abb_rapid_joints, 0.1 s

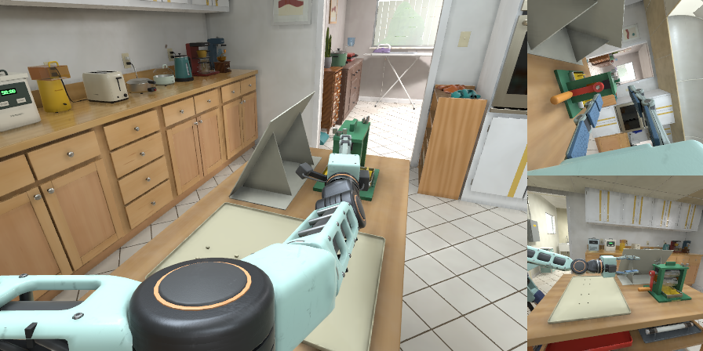R joints 73 88 72 76 68 18 -64, 780 -307 198, 98 18 -1, 1 2 100, 60. Torso joints 383. Base. Camera 67 -430 487, 81 39 -44, 43 -90 -3
MoveAbsJ [72.8,88.2,72.2,75.9,68.0,18.1,-63.9], vmax, fine, tool0;
g_MoveTo 59.7;
Set_torso [382.7];
Set_base [0.0,0.0,0.0];

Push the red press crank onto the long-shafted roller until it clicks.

MoveAbsJ [73.5,86.6,72.1,76.9,67.9,18.3,-62.6], vmax, fine, tool0;
Set_base [-0.1,0.2,0.0];
